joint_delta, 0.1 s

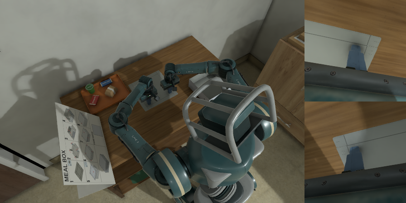R joints 87 22 -96 77 -91 82 -124, 535 -97 13, 1 1 -100, 2 100 1, 0. L joints 90 16 -100 73 -87 80 -124, 533 60 13, 0 0 -100, 0 100 0, 0. Torso joints 299. Base. Camera -115 317 1075, 51 -22 -83, -50 -86 -8

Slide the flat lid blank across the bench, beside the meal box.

R498516497546497499530501 L500521496551494496531500 B500500500
